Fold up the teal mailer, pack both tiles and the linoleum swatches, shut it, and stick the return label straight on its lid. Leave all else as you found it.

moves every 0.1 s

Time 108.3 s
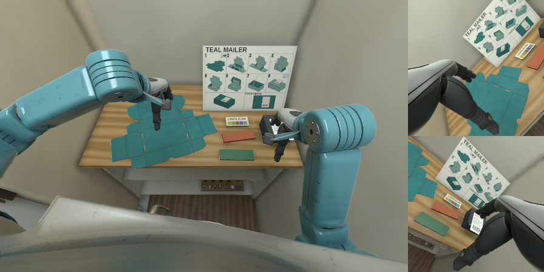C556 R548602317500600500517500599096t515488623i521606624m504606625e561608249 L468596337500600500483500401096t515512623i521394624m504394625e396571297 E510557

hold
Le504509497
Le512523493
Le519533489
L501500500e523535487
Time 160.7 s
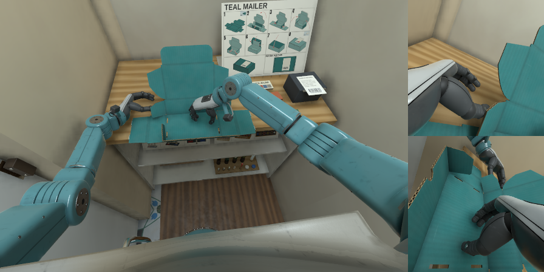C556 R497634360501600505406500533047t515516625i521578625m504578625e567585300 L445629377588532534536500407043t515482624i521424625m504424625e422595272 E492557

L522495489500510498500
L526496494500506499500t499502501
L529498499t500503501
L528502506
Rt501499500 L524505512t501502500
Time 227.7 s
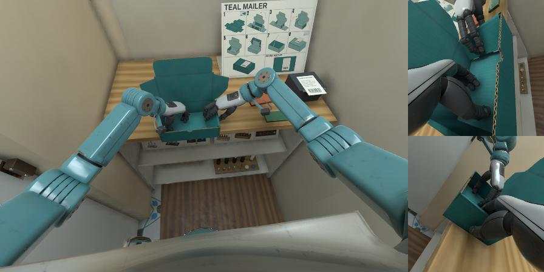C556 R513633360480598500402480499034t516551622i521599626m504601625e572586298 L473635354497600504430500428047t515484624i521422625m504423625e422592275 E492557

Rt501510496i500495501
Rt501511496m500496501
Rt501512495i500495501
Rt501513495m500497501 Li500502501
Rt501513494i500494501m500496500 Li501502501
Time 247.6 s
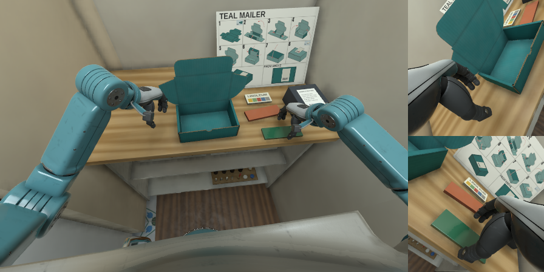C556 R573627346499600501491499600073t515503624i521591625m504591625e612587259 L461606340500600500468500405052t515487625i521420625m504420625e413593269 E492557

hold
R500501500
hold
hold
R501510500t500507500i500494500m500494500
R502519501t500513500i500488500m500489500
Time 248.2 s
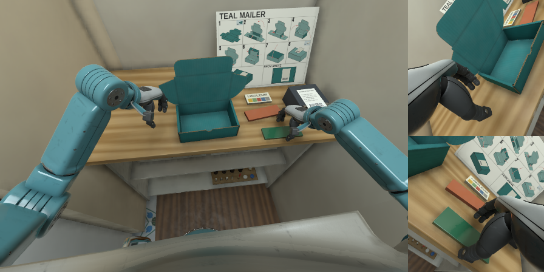C556 R573631346500600501490499600070t515504624i521589625m504590625e611588258 L461606340500600500468500405052t515487625i521420625m504420625e413593269 E492557

R501516500t500513500i500488500m500488500
R500506500t500512500i500488500m500488500
Rt500510500i500492500m500488500
Rt500499500i500499500m500501500
R500501500t501510499i500495499m500499499
Rt502521496i499488498m500495498
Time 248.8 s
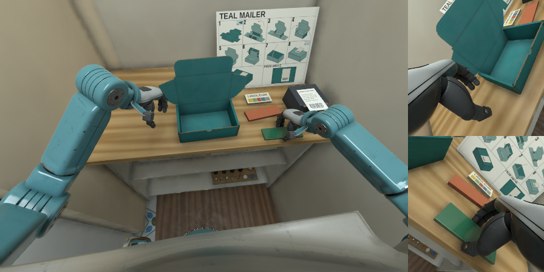C556 R573635347500600501490499600047t515515624i521577625m504578626e610589257 L461606340500600500468500405052t515487625i521420625m504420625e413593269 E492557

Rt503529493i499483496m500491497
hold
Rt502529493i500480496m500489498
R500498500
R500488500
R500475500
R500461501
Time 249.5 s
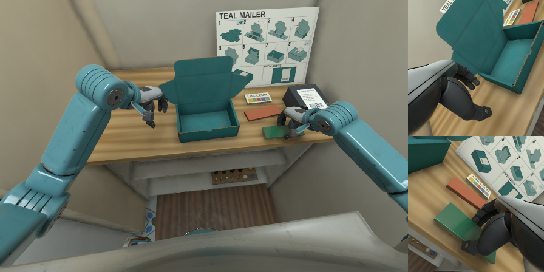C556 R573631346500600501490499600044t515517624i521576625m504577625e611588258 L461606340500600500468500405052t515487625i521420625m504420625e413593269 E492557

R497453501
R485456503
R471467504500499500500
R458482506
R451492507500499500500
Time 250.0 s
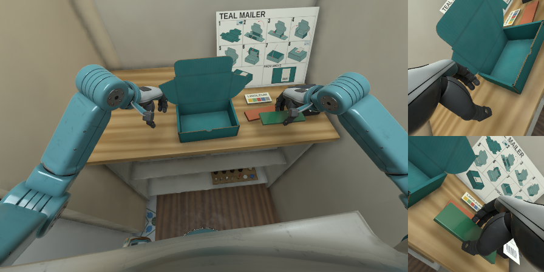C556 R565613348500600502490498599044t514517624i521576625m504577625e608586268 L461606340500600500468500405052t515487625i521420625m504420625e413593269 E492557

R448497507500498500500
R448498507500498500500
R449499507500498500500
R449498507500498500500
R448499507
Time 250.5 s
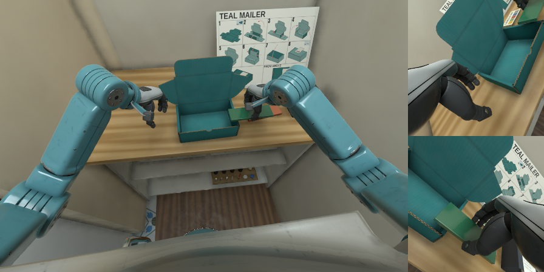C556 R535611352500600501486499599044t514517624i521576625m504577625e589593282 L461606340500600500468500405052t515487625i521420625m504420625e413593269 E492557

R448499506500499501500
R448501505
R449502505501499500500
R449504505
R452504504e466494514
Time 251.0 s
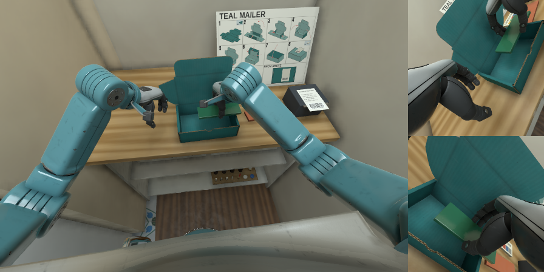C556 R511612354500600501485499599044t514517624i521576625m504577625e567594291 L461606340500600500468500405052t515487625i521420625m504420625e413593269 E492557

R469502502e481493510
hold
hold
R501500499
Rt504530492
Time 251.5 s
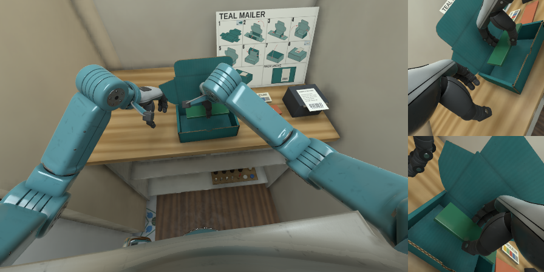C556 R500613355500600502485498599044t514517624i521576625m504577625e562592294 L461606340500600500468500405052t515487625i521420625m504420625e413593269 E492557

hold
R500502500
R500515500
R500529499
R500534499
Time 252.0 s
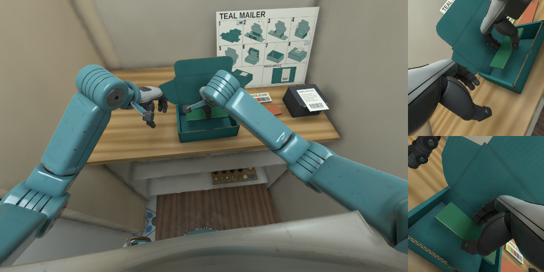C556 R500619355500600502485498599044t516517624i521576625m504577625e562594291 L461606340500600500468500405052t515487625i521420625m504420625e413593269 E492557

R500532499
R500526500
R500520500
R500516499t502529492m501490497
R500513499
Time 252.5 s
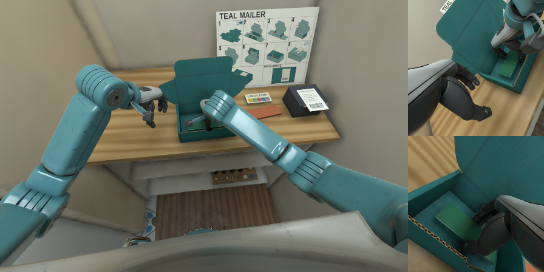C556 R500632355500600502485498599044t516517624i521576625m504577625e562597287 L461606340500600500468500405052t515487625i521420625m504420625e413593269 E492557

R500507500
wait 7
Rt500515498i499490499m500495499
Rt500501500i500499500m500499500
Rt500499500i500501500m500501500
Rt500499500i500502500m500502500
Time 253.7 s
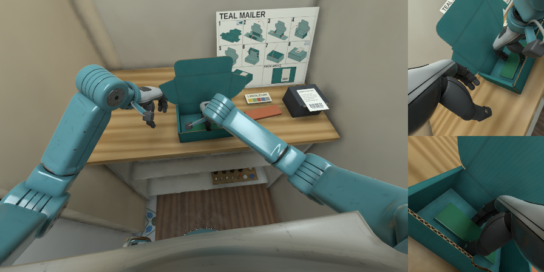C556 R500634355500600502485498599048t515515625i522578626m505578626e562598287 L461606340500600500468500405052t515487625i521420625m504420625e413593269 E492557

Rt500499500i500502500m500502500
Rt500498500i500502500m500503500
Rt500492500i500507500m500508500
Rt500488500i500512500m500512500
Rm500509500
Rt500495500
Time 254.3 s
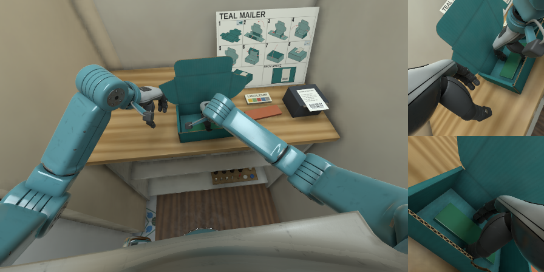C556 R500634355500600502485498599071t515504625i522589626m505590626e562598287 L461606340500600500468500405052t515487625i521420625m504420625e413593269 E492557

hold
hold
R500490500499500500500
R500473500
R500460501e500489514
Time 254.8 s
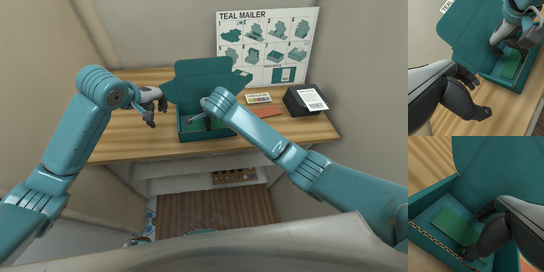C556 R500627355500600501485499599073t515503625i522591626m505591626e562597288 L461606340500600500468500405052t515487625i521420625m504420625e413593269 E492557

R500456501499500500500
R508460500
R522468499
R536477499
R545485500
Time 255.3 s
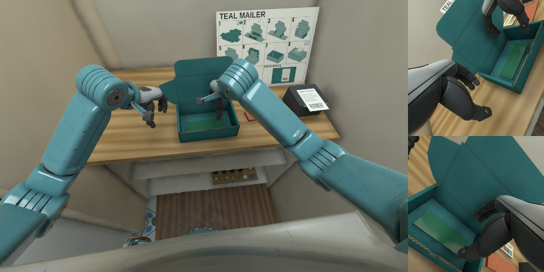C556 R511610355499600501485499599073t515503625i522591626m505591626e568592293 L461606340500600500468500405052t515487625i521420625m504420625e413593269 E492557

R549492500
R550495502
R550496504500499499500
R550497506500498499500
R550498507500498500500
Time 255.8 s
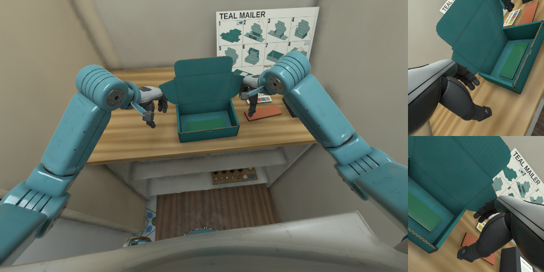C556 R537607357500600501483499599073t515503625i522591626m505591626e587590287 L461606340500600500468500405052t515487625i521420625m504420625e413593269 E492557

R551499507500498500500e537487487
R551500508500498500500
R550500509500498500500
R540504513500497500500
R525513521500496500500
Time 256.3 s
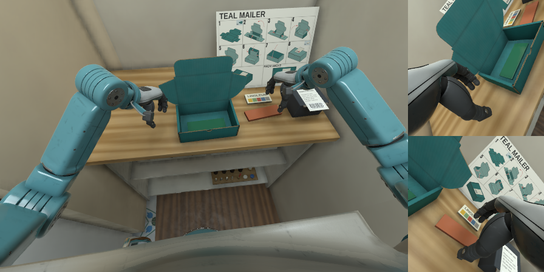C556 R561608362500600500478500598073t515503625i522591626m505591626e603583280 L461606340500600500468500405052t515487625i521420625m504420625e413593269 E492557

R508524524501495500500
R495534521501496500500
R491541513
R494543505501499500500
R498535500
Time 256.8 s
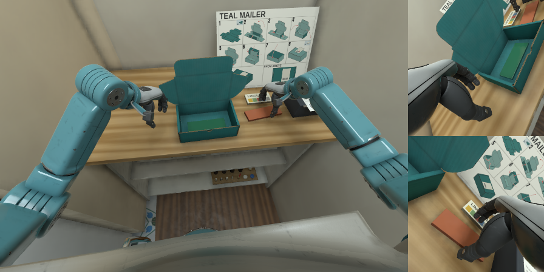C556 R560627369499600501473499596073t515503625i522591626m505591626e598587281 L461606340500600500468500405052t515487625i521420625m504420625e413593269 E492557

R500518499
R500505500
hold
hold
R501510501t500501500i500499500m500497500
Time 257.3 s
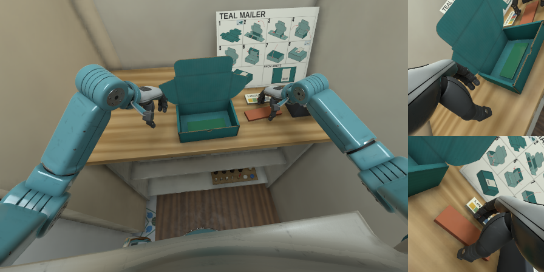C556 R560630370500600502473498596073t515503625i522591626m505591626e597589280 L461606340500600500468500405052t515487625i521420625m504420625e413593269 E492557

R502519501t500507500i500493500m500492500
R501516501t500510500i500489500m500488500
Rt500510500i500490500m500488500
R500501500t500510500i500489500m500501500
Rt500510500i500488500
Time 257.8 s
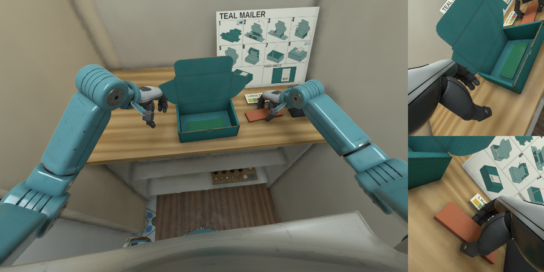C556 R560635370499600502473498596050t515515625i522577626m505581626e596590280 L461606340500600500468500405052t515487625i521420625m504420625e413593269 E492557

Rt500509500i500495500
Rt500503499i499497499m500494499
Rt501514497i499490497m500489498
Rt502525494i499482495m500487497
Rt502527493i499481495m500491498
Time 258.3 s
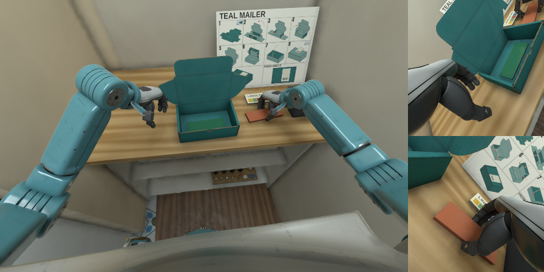C556 R560635370500600501473499596044t515517624i521575625m505576624e596590280 L461606340500600500468500405052t515487625i521420625m504420625e413593269 E492557

Rt502529493i499479496m500491499
R500500500500500500500
R500498500m500491498
R500487500
R500473501
R500459501
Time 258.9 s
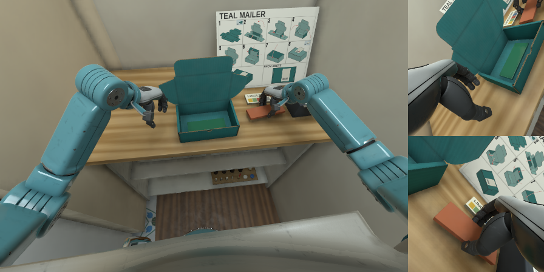C556 R560630370500600502473498596044t515516624i521575626m504576625e597588280 L461606340500600500468500405052t515487625i521420625m504420625e413593269 E492557

R502452498
R509456487500502500500
R512466476499504500500
R494481473499505500500
R469492477500505500500
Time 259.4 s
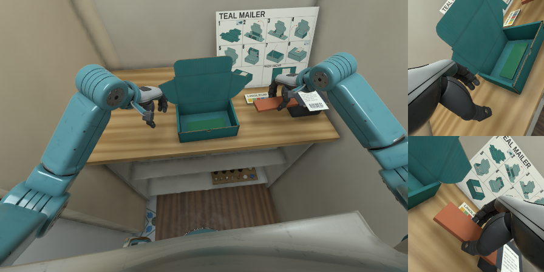C556 R560611361500600501479499598044t515516624i521575626m504576625e604584279 L461606340500600500468500405052t515487625i521420625m504420625e412593269 E492557

R453499483500504500500
R448499488500503500500
R448499490499502500500
R447500491499502500500
R447500493
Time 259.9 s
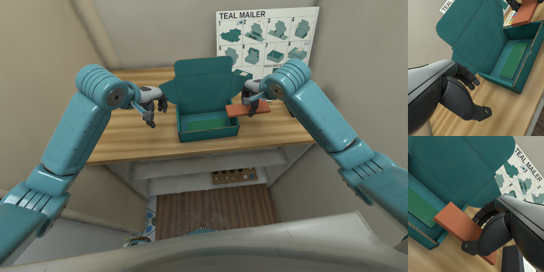C556 R533611355500600501484499599044t515516624i521575626m504576625e589591284 L461606340500600500468500405052t515487625i521420625m504420625e413593269 E492557

R447501494500501500500
R448502497
R447503500
R447503503
R451503503e464494513
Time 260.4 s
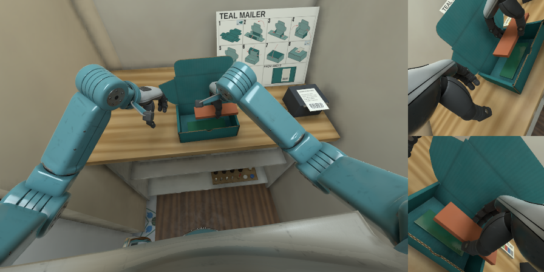C556 R505612354500600501485499599044t515516624i521575626m504576625e567593291 L461606340500600500468500405052t515487625i521420625m504420625e413593269 E492557

R469502502e480493510
R489500501e494497504
Re501500500
hold
hold
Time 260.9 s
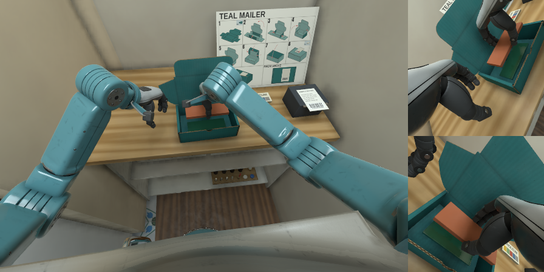C556 R500613355500600501485499599044t515516624i521575626m504576625e562591294 L461606340500600500468500405052t515487625i521420625m504420625e413593269 E492557

R500518499
R501535499
R501539499
R500531500
R500523499
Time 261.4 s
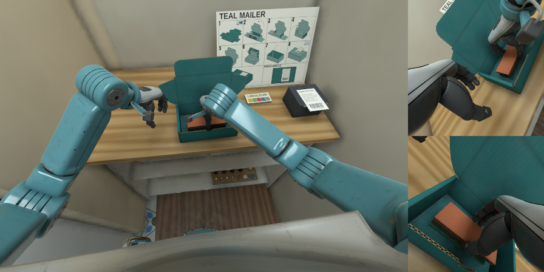C556 R500628355500600501485499599044t515516624i521575626m504576625e563595289 L461606340500600500468500405052t515487625i521420625m504420625e413593269 E492557

R500517499
R500509500
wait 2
R500500500t502522496i500485497m500494499
Rt500508499i500495499m500498499
R500500500500501500500t500499500i500501500m500501500
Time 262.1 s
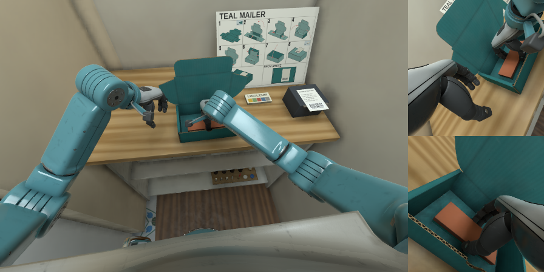C556 R500632355500600501485499599045t515516624i521575626m504576625e563597288 L461606340500600500468500405052t515487625i521420625m504420625e413593269 E492557

R500499500t500499500i500501500m500501500
Rt500499500i500502500m500502500
Rt500498500i500502500m500502500
Rt500495500i500506500m500505500
Rt501491500i500510500m500510500
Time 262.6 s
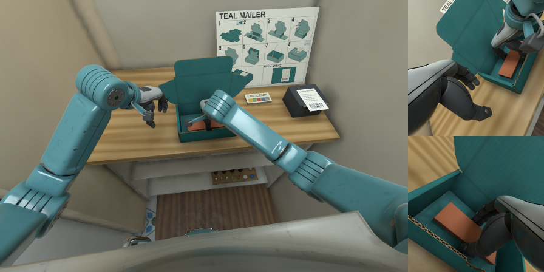C556 R500632355500600501485499599055t515511625i521581626m504581625e563597288 L461606340500600500468500405052t515487625i521420625m504420625e413593269 E492557

Rt501489500i500513500m500513500
Rm500509500
Rt500496500
hold
R500497500
R500482500
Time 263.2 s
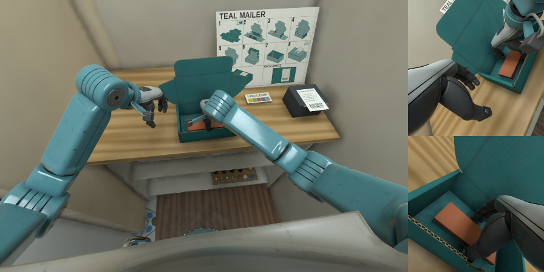C556 R500631355500600501485499599076t515501625i521592626m504592625e563597288 L461606340500600500468500405052t515487625i521420625m504420625e413593269 E492557

R500464501e501490513
R502456501499500500500
R508457501
R524468500i500499500
R540479499
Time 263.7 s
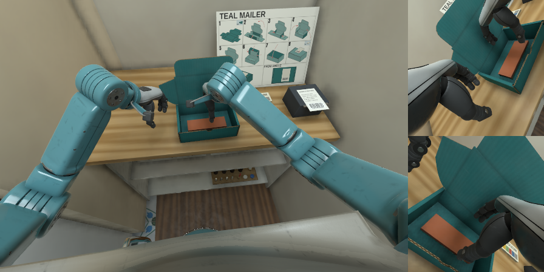C556 R505612355500600501486499599076t515501625i521592626m504592625e566592294 L461606340500600500468500405052t515487625i521420625m504420625e413593269 E492557

R549488499
R551492500
R552495502
R552496505
R552498507
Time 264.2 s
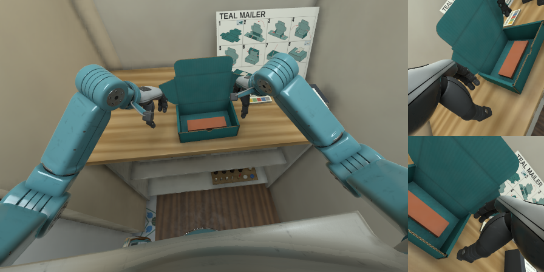C556 R531607356500600501485499599075t515501625i521591626m504592625e585590288 L461606340500600500468500405052t515487625i521420625m504420625e413593269 E492557

R552499507e537488487
R552499508
R551499509
R548500515
R541502524
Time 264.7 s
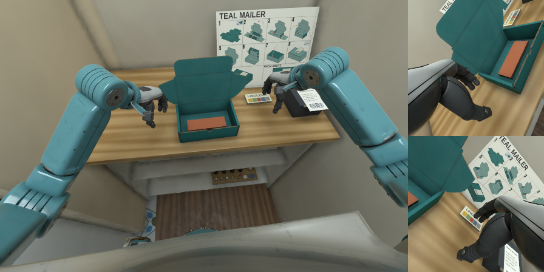C556 R558607361500600500485500599075t515501625i521591626m504592625e602584281 L461606340500600500468500405052t515487625i521420625m504420625e413593269 E492557

R523507536
R504511545501501500500
R490512549
R486514548
R486521540
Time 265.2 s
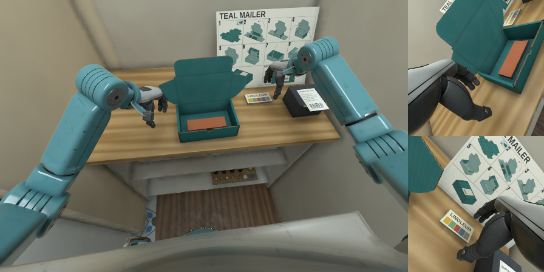C556 R561612383499600500486500599075t515501625i521591626m504592625e592580294 L461606340500600500468500405052t515487625i521420625m504420625e413593269 E492557

R489531531
R493539518
R496541507
R498528500
hold
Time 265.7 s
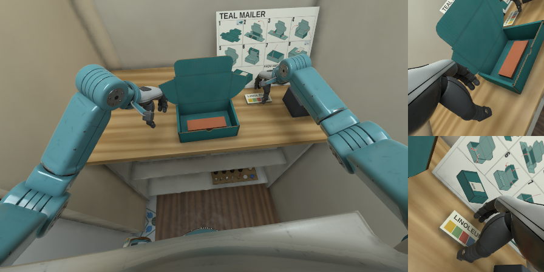C556 R558629392500600500486500599075t515501625i521591626m504592625e582582298 L461606340500600500468500405052t515487625i521420625m504420625e413593269 E492557

hold
hold
hold
R500511501t500504500i500496500m500494500
R500520502t500510500i500491500m500489500
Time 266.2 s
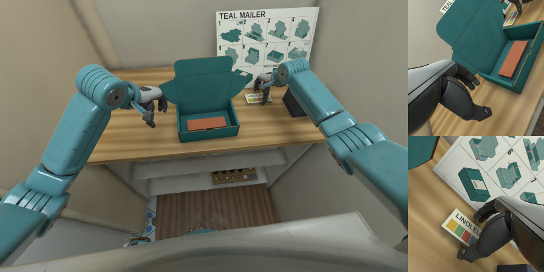C556 R558633392500600501486499599071t515503625i521589626m504589625e581582298 L461606340500600500468500405052t515487625i521420625m504420625e413593269 E492557

R499516501t500511500i500490500m500488500
R500505501t500510500i500490500m500488500
Rt500509500i500489500m500502500
R500500500t500499500i500488500
Rt500503499i500497499m500497499
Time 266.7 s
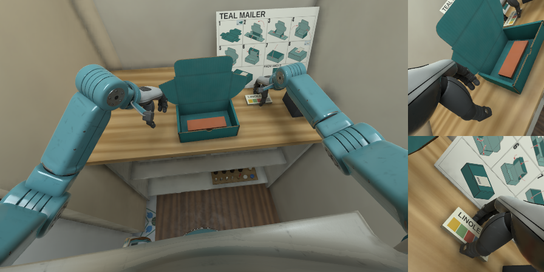C556 R558635392500600501486499599055t515510625i521577626m504583625e580583298 L461606340500600500468500405052t515487625i521420625m504420625e413593269 E492557

Rt501516498i500491498m500490499
Rt502530495i500487497m500487498
Rt502530494i499483496m500491498
Rt502531494i499481496m500489498
R500498500i499480496m500488498
R500487500
